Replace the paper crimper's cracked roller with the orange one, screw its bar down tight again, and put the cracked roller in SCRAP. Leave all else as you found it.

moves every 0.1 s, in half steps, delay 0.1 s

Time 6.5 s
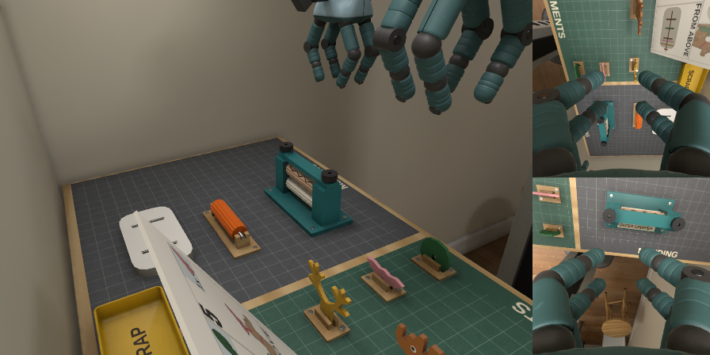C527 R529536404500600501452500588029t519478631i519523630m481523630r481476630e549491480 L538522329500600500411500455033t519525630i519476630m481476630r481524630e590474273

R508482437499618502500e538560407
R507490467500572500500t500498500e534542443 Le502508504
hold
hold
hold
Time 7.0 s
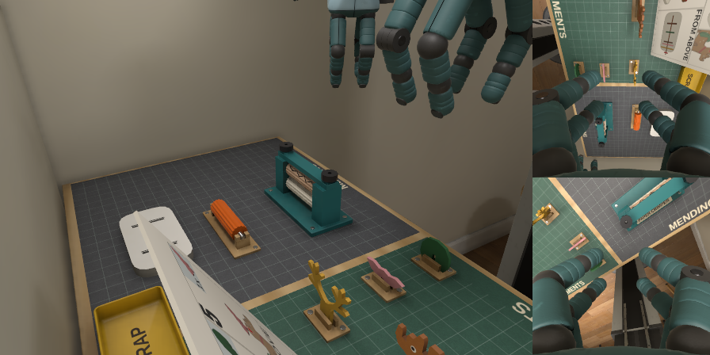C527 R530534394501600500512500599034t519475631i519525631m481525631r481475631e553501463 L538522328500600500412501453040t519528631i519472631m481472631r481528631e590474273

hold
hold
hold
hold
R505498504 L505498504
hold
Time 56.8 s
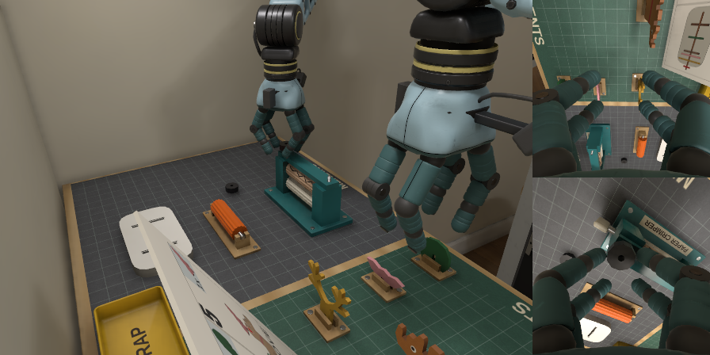C527 R506576426500600500581500441030t519477631i519523631m481520630r481480630e537493490 L538554329501600500412501453040t519528631i519472631m481472631r481528631e590507273

R489500522500660500500e511506512
R495498525500660500500
R500498526500660500500m500501500
R505498525500660500500
R511500525500660500500
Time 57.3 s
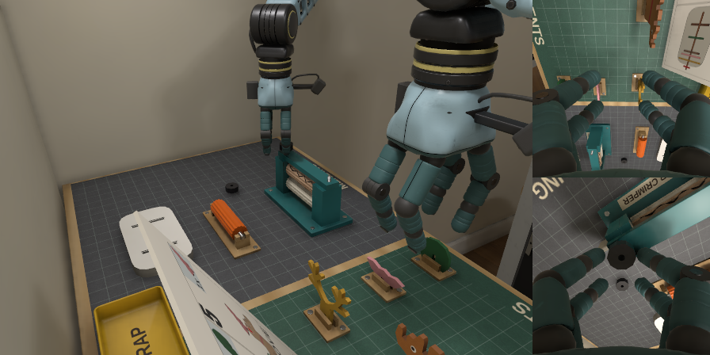C527 R504576430500600500484500401031t519477631i519524631m481523631r481477631e539495493 L538554329501600500412501453040t519528631i519472631m481472631r481528631e590507273

R515500523500660500500e519506518
R522500518500660500500e517502517
R525500513500660500500
R528498507500660500500
R526498503500660500500
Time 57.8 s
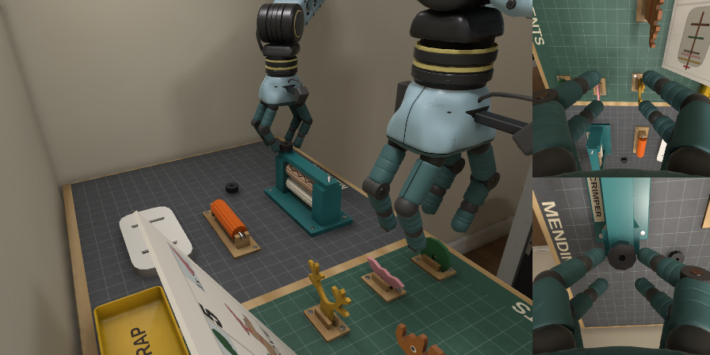C527 R508576434500600500405500469031t519477631i519524631m481523631r481477631e543496497 L538554329501600500412501453040t519528631i519472631m481472631r481528631e590507273

R525498498500660500500
R525500492500662500500
R523500488500662500500e504516495
R521500481500660500500e502516494
R515498479500660500500e498516490
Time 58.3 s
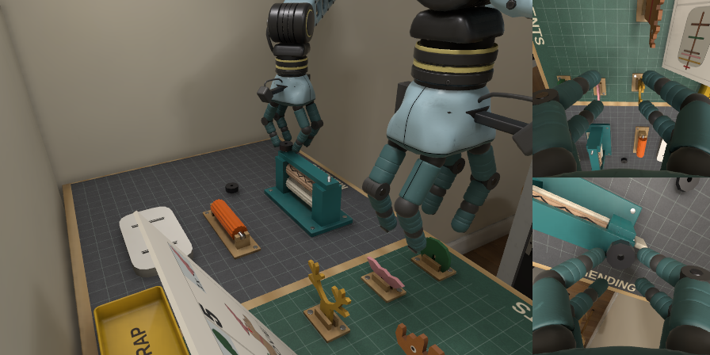C527 R512576433500600500430500571031t519477631i519524631m481523631r481477631e546500498 L538554329501600500412501453040t519528631i519472631m481472631r481528631e590507273

R512498476500654500500t500504500i500496500m500495500r500504500
R507498482500618500500
R505500488500576500500t500504500
R502500494500538500500t500504500i500496500m500497500r500503500
Rt500505498i500491498m500491497r500508498
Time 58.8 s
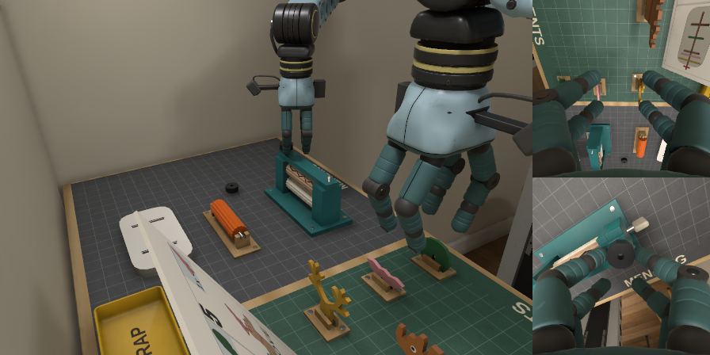C527 R514576429500600500505500600025t519480631i519521631m481519631r481481630e546503496 L538554329501600500412501453040t519528631i519472631m481472631r481528631e590507273

Rt500517493i500473488m500474488r500525489
Rt500527486i500460476m500462476r500537477
Rt500524488i500464478m500472482r500528482
Rt500523490i500466482m500481488r500520488
R502498501499494502500t500519493i500471486m500485492r500515492
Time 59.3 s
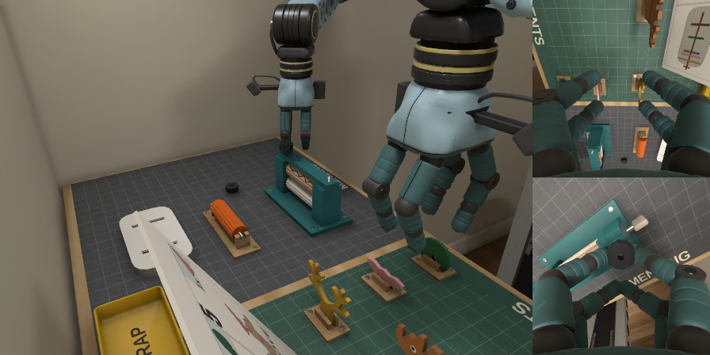C527 R514576429500600500510500600019t519482630i519518630m481504626r481494626e546503496 L538554329501600500412501453040t519528631i519472631m481472631r481528631e590507273

R501498508499452502500t500518493i500473487m500487493r500514493
R499498517500404500500t500517494i500474488m500488494r500512494
R495498522500368500500t500515495i500476490m500490495r500510495
R491498524500350500500t500514495i500478491m500492496r500509496e497474510
R486498520500344500500t500513496i500480492m500493497r500507497
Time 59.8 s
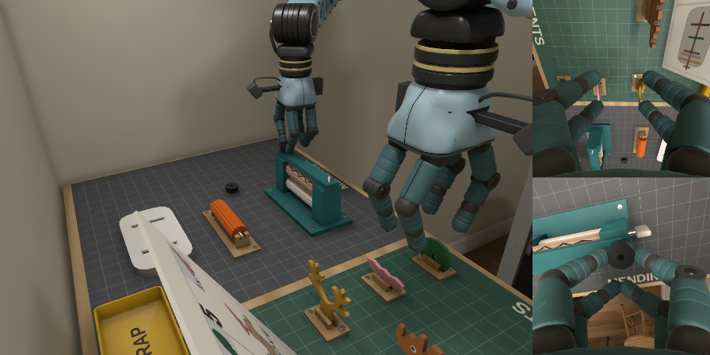C527 R513576431500600500461500592020t519482630i519518631m481505626r481494627e546502497 L538554329501600500412500453040t519528631i519472631m481472631r481528631e590507273

R483498517500340500500t500512496i500482493m500495498r500506498
R479498513500340500500t500511496i500483493m500496498r500505498
R478498508500338500500t500510497i500484495m500497499r500504499
R476498501499340502500i500485495m500498499r500503499e485484493
R477498496499340502500t500509497i500486495r500502499
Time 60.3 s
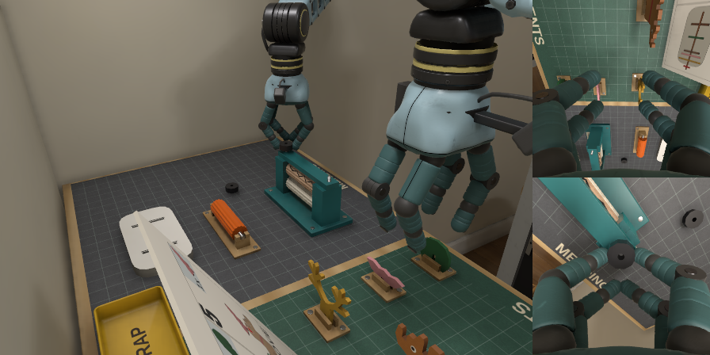C527 R509576434500600500400500508021t519482630i519519631m481506627r481493628e545498498 L538554329501600500412500453040t519528631i519472631m481472631r481528631e590507273

R479498491500340500500i500486495m500499499r500501499
R482500485500338500500t500507498i500487496m500499500
R485498480500338500500i500488496m500501500r500499500
R489498478500338500500e477490478
R496498476500340500500m500499500r500501500e477488478
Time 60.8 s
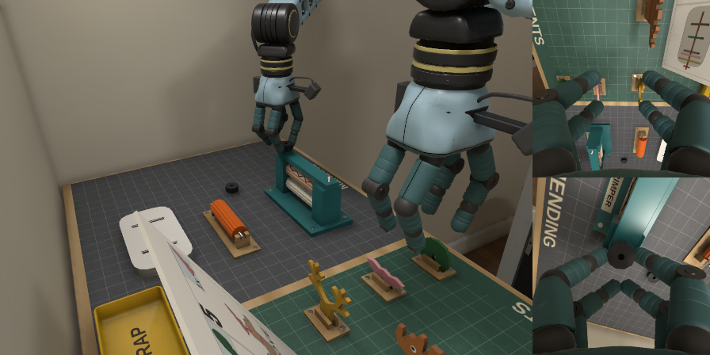C527 R505575432500600500448500415021t519481631i519519631m481507627r481492628e542496495 L538554329501600500412501453040t519528631i519472631m481472631r481528631e590507273

R500498474500340503500e478488479
R508500475499340502500t500508497i500486495m500498499r500502499e481490482
R512500476500340500500
R518498478500338500500t500508498i500487496
R522498482500338500500
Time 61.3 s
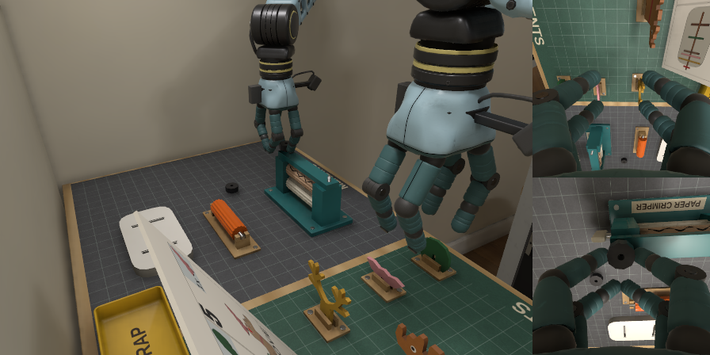C527 R505575427500600500552500415021t519481630i519519631m481506627r481492627e538494491 L538554329501600500412501453040t519528631i519472631m481472631r481528631e591507273

R526498488500338500500t500509498i500485495m500497499r500503499
R526500493500340500500t500509497e493484496
R528500500500340500500i500487495m500498499r500502499
R527500505500340500500t500508498i500489496m500500501r500499500
R527500512500340500500t500507498i500490496m500501500
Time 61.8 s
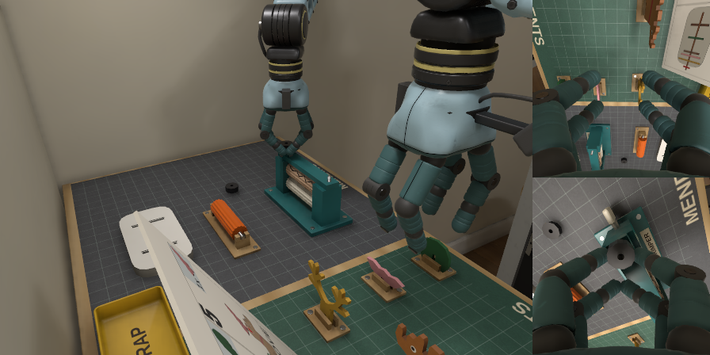C527 R509575425500600500600500508021t519481631i519518631m481506627r481493627e536492490 L538554329501600500412501453040t519528631i519472631m481472631r481528631e591506273

R524500515500346500500t500505498i500492497m500501500
R517500514500382500500t500502500i500497500m500500499
R510500510500432500500t500499500i500501500
R500498500500510500500t500497500i500503500m500503500r500498500e497496497
R492500491500580500500t500495500i500505500m500505501r500495501e494502492
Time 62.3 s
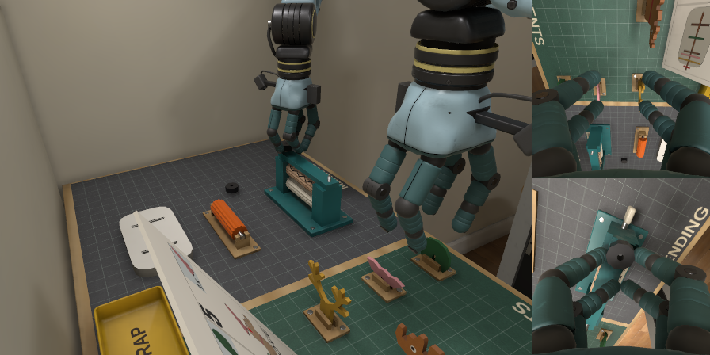C527 R512575427500600500562500578024t519480631i519520631m481507627r481491627e537490492 L538554329501600500412501453040t519528631i519472631m481472631r481528631e590507273

R485500487500628500500
R480500489500650500500t500499500i500502500m500508501r500493501
R477498494500656500500m500509502r500492502
R477498499500658500500m500510503r500492502
R476498506500660500500r500493502e503512500
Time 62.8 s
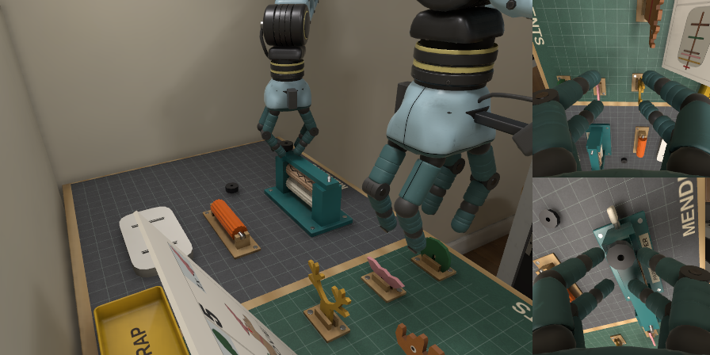C527 R509575425500600500600500503031t519476631i519523631m481517629r481483629e536491490 L538554329501600500412501453040t519528631i519472631m481472631r481528631e590507273

R480500512500660500500m500505501e504510501
R482500516500660500500m500503501r500497501e506508505
R486500520500660500500e511510509
R489498522502660501500e513510513
R494498526502660501500r500499500e514508514
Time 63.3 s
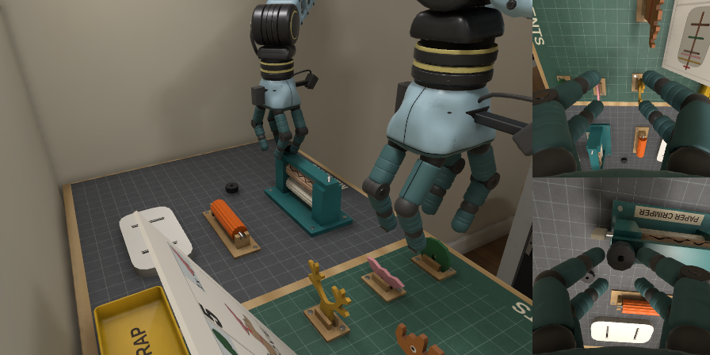C527 R505575427501600500548500412031t519476631i519523631m481523631r481477631e537494491 L538554329501600500412501453040t519528631i519472631m481472631r481528631e591506273

R501500527500660500500e517508517
R505498525500660500500e519508518
R512500523500660500500e520508519
R515498523500662500500e520508519
R522500518500660500500e520506519
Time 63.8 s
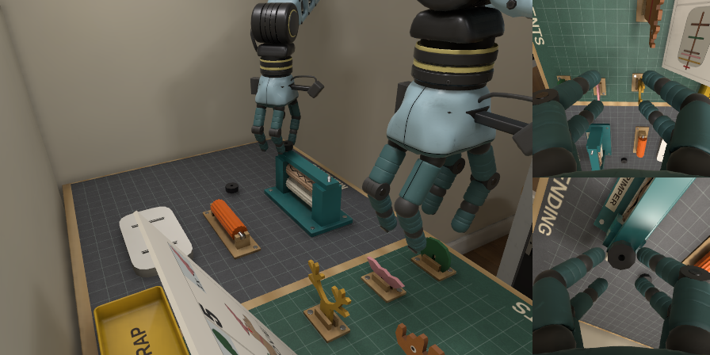C527 R505575432500600500444500417031t519476631i519523631m481523631r481477631e541495494 L538554329501600500412501453040t519528631i519472631m481472631r481528631e591506273

R523498513500660500500
R528500507500660500500
R526500503500660500500
R528500497500660500500
R526500490500660500500
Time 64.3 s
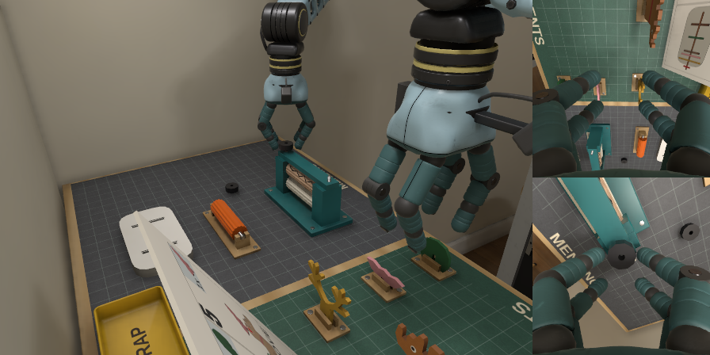C527 R509575434500600500401500512031t519476631i519523631m481523631r481477631e545497498 L538554329501600500412501453040t519528631i519472631m481472631r481528631e590507273

R521498487500662500500e504514498
R520498483500662500500e501514493
R515498479500660500500e498516490
R511500478500654500500t500505500i500495500m500495500r500505500
R508500481500618500500
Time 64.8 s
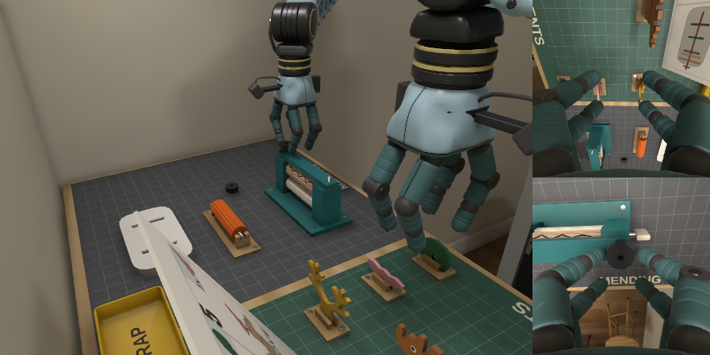C527 R513575431500600500466500594030t519477631i519523631m481523631r481477631e546500498 L538554329501600500412500453040t519528631i519472631m481472631r481528631e590506273

R505500488500576500500t500505500i500495500m500495500
R502498494500540500500t500503499i500496499m500496499r500504499
Rt500511496i500483494m500484494r500515494
Rt500518492i500472487m500474487r500526488
Rt500519492i500471486m500476487r500524488
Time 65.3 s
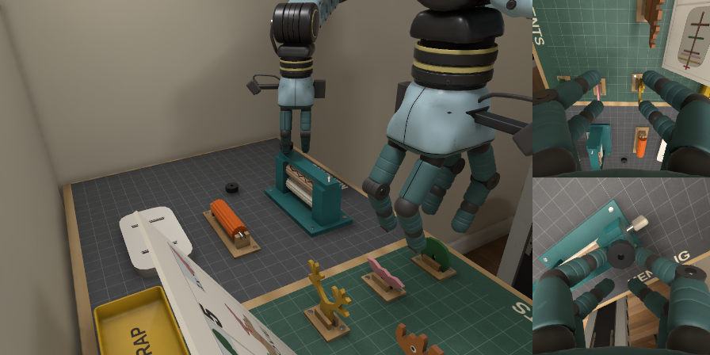C527 R514575429500600500510500599021t519481631i519519631m481511629r481488628e546503496 L538554329501600500412501453040t519528631i519472631m481472631r481528631e590507273

Ri500473487m500486493r500514493
R502498501t500516494i500476489m500490495r500510495
R502498501500492500500t500514495i500479491m500493497r500507497
R501498508500450500500t500513496i500480492m500494498r500506498
R499498517500404500500t500512496i500481493m500495498r500505498
R496498523499366502500i500482493m500495498r500504498e500474513
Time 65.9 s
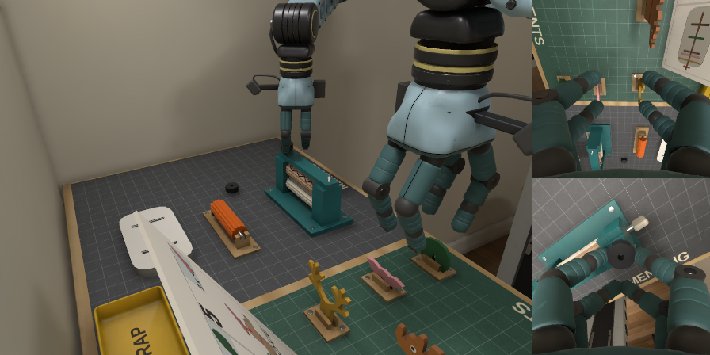C527 R514575429501600500504500600020t519482630i519518631m481506627r481494627e546503496 L538554329501600500412501453040t519528631i519472631m481472631r481528631e590507273

R491498524499350502500t500511497i500484494m500497499r500503499
R488498521499342502500t500510497i500485495m500498499r500501500
R483498517500340500500t499509497i500486495m500499500
R480498512502340501500t499508497i500488496m500501500r500499500
R478498508500340500500t500507498i500489497m500502501r500498501
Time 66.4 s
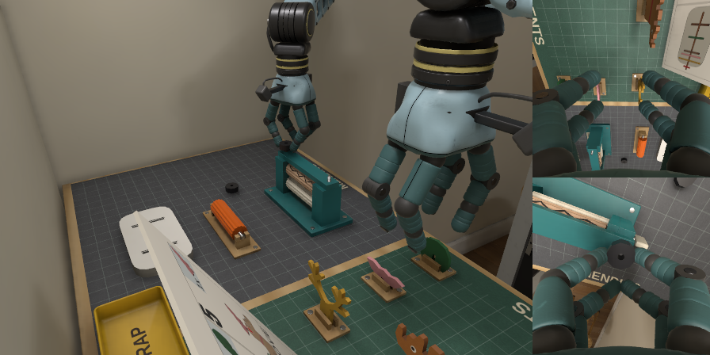C527 R512575433500600500419500558021t519482631i519519631m481506627r481493627e546499498 L538554329501600500412501453040t519528631i519472631m481472631r481528631e590507273

R477498502500340500500i500490497m500502501r500498501e484484492
R477498496500340500500
R479498491500338500500t500506498
R480498486500338500500m500501500r500499500
R485498480500338500500t500505499i500491497m500502501r500498501
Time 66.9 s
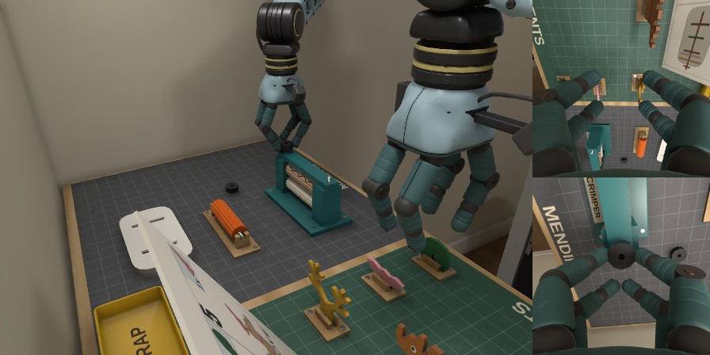C527 R507575434500600500411500455021t519482631i519519631m481508628r481491628e543496497 L538554329501600500412500453040t519528631i519472631m481472631r481528631e590507273

R489498478499340502500e477490478
R495498475499340502500i500490497m500501500r500499500e477488478
R500498474500340500500i500491497
R508498475500340500500i500492497m500501500r500499500
R512500476500340500500r500498501
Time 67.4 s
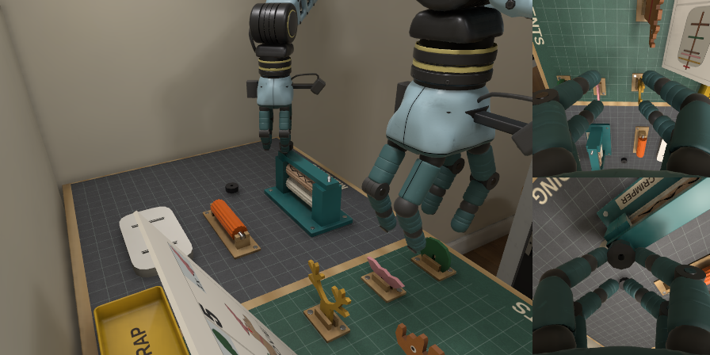C527 R504575430500600500500500400022t519481631i519519631m481510629r481489629e539495493 L538554329501600500412500453040t519528631i519472631m481472631r481528631e590506273

R517498480500338500500
R522498482500338500500i500491497r500499500e488488490
R526498488500340500500m500499500r500501499e489482494
R528500492500340500500
R528500497500340500500t499507498i500490497r500502499
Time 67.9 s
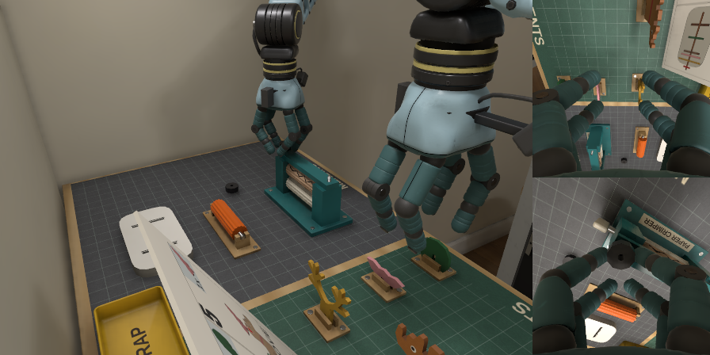C527 R507575425500600500589500455021t519481631i519519631m481510629r481488629e536493490 L538554329501600500412501453040t519528631i519472631m481472631r481528631e591507273

R527500505500340500500
R526498509500340500500r500501500
R524498515500346500500t500505499i500493498
R518498512500382500500t500502499i500498499e504484511
Rt500499500i500501500m500501500r500498500e501486506
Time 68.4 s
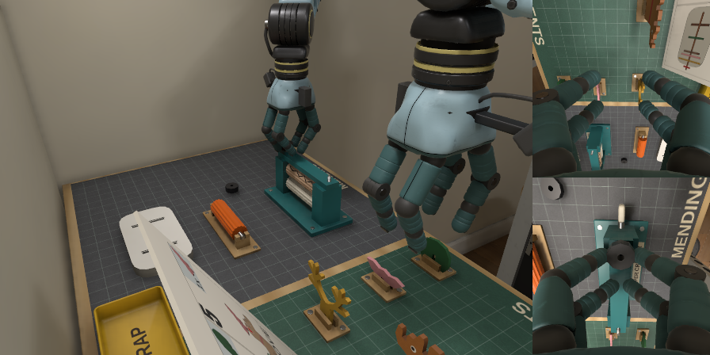C527 R512575426500600500581500559021t518481631i519519631m481509629r481490628e537490492 L538554329501600500412501453040t519528631i519472631m481472631r481528631e591506273

R500500500500510500500t500497500i500503500m500504500r500496500
R492500491500580500500t500495500i500505500m500506500r500494500
R483500489500628500500
R480500489500650500500t500498500i500502500m500507501r500494501
R477498494500656500500m500507502r500494502e498514493
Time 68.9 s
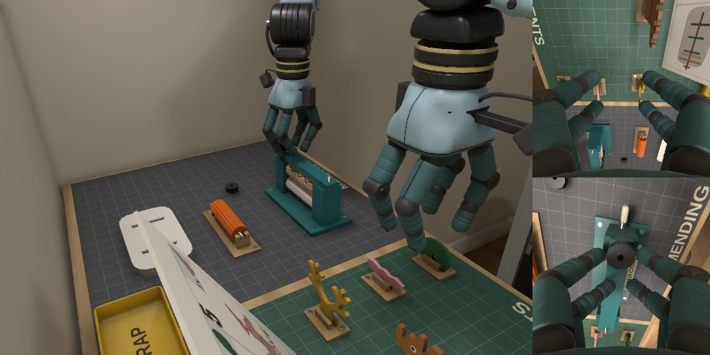C527 R511575426500600500585500553031t519476631i519523631m481514629r481485628e536490491 L538554329501600500412500453040t519528631i519472631m481472631r481528631e590507273

R477498499500658500500t500501500m500507502r500494502e499512494
R478498505499660502500r500495502e503510500
R480500512499660502500m500503501e504510501
R482500516500660500500
R483500520500660500500m500502500
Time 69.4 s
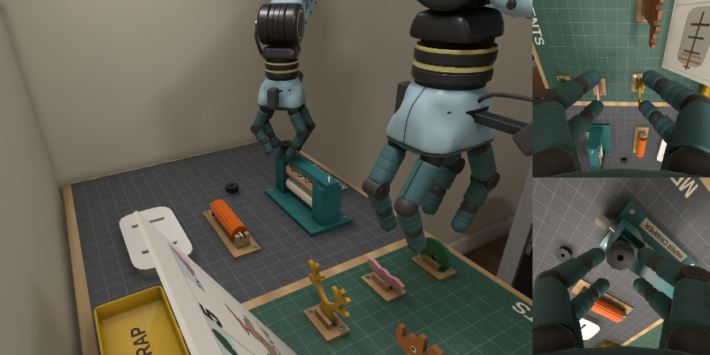C527 R507575425500600500587500450031t519476631i519524631m481522631r481478631e537493490 L538554329501600500412501453040t519528631i519472631m481472631r481528631e591506273

R489498522500660500500r500499500
R494498526500660500500m500501500
R501500527500660500500e516504518
R507500526500660500500
R512498523500660500500
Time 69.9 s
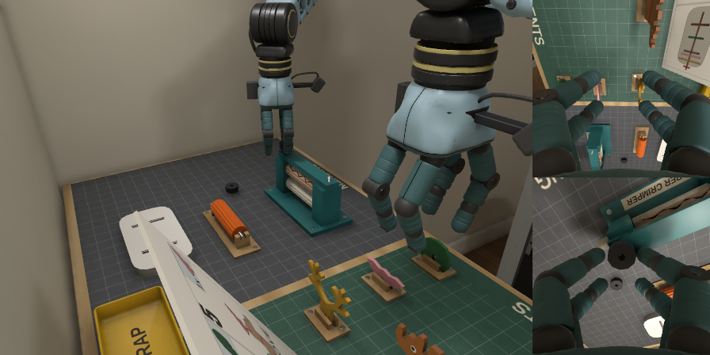C527 R504575430500600500495500400031t519476631i519524631m481523631r481477631e539495493 L538554329501600500412501453040t519528631i519472631m481472631r481528631e591506273

R516498521500660500500
R520500517500660500500
R523500513500662500500
R526500509500662500500e517506514
R527500505500660500500
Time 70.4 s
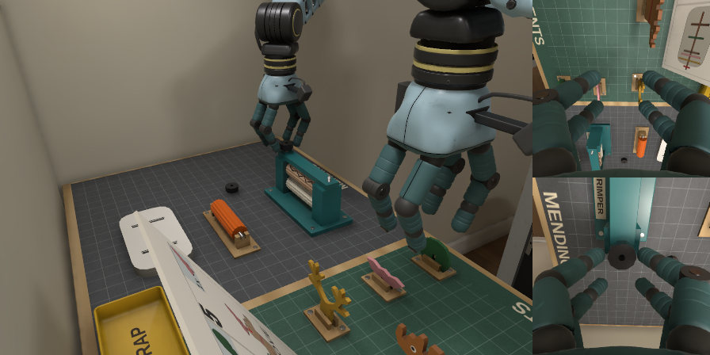C527 R507575434500600500409500459031t519476631i519524631m481524631r481477631e544497497 L538554329501600500412501453040t519528631i519472631m481472631r481528631e590507273

R527498496500660500500
R525498492500654500500t500506500i500495500m500495500r500505500
R519498493500618500500
Ri500495500m500495500r500505500
R502500501500490500500t500503499i500497499m500497499r500503499
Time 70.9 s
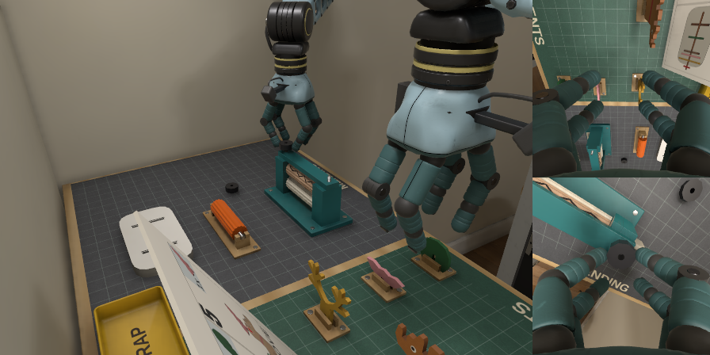C527 R512575433500600500419500558024t518480632i519521631m481521631r481480631e546499498 L538554329501600500412501453040t519528631i519472631m481472631r481528631e590507273

R489500507500422500500t500509496i500486495m500488495r500512495e491488498
R482500509500372500500t500515493i500477490m500480491r500520491e488486495
R476498506500350500500t500515494i500477490m500481492r500519492e485484493
R476498501500342500500t500516494i500477490e484484492
R475498495500340500500t500514495i500478491m500493497r500507497
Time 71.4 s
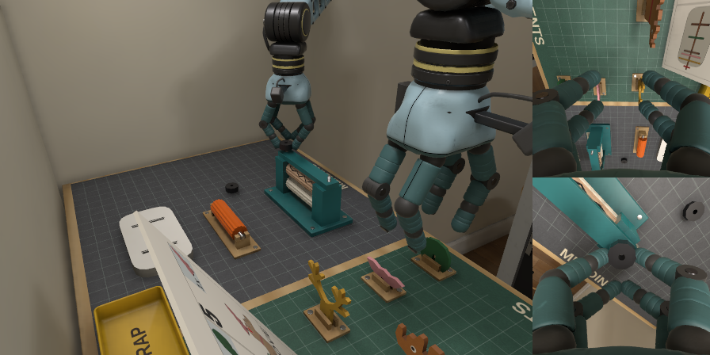C527 R510575434500600500402500518020t518483630i519519630m481506626r481494626e545498498 L538554329501600500412500453040t519528631i519472631m481472631r481528631e590507273

R478498489499340502500i500480492m500494498r500506498
R480498486499340502500t500513496i500481493m500495498r500505498
R485498480499340502500t500512496i500482493m500496498r500504498
R489498478500340500500t500511497i500483494m500497499r500503499e477492478
R495498475502340501500t500510497i500484495m500498500r500502500e477490478
